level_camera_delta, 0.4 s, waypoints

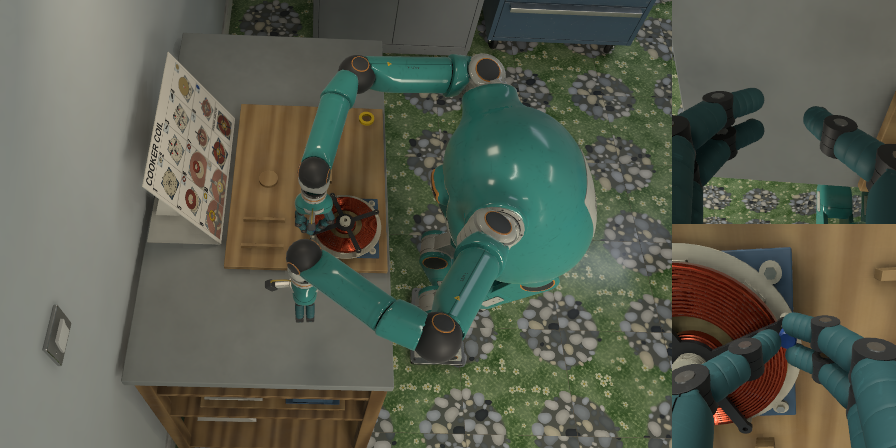R 6 1476 867, 1 100 -1, -100 1 1, 1, tips 0 -11 145, 12 7 147, -12 8 147. L -10 1407 619, 1 100 0, -4 0 100, 26, tips 0 22 145, 12 -21 146, -12 -21 146. Base. Camera 1552, 4 86 51, 100 -4 0

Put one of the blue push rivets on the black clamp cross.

R501505500511500495499t500506498i500495498m500495498 L500500500500500500499t500500500i500500500m500500500 B500500500
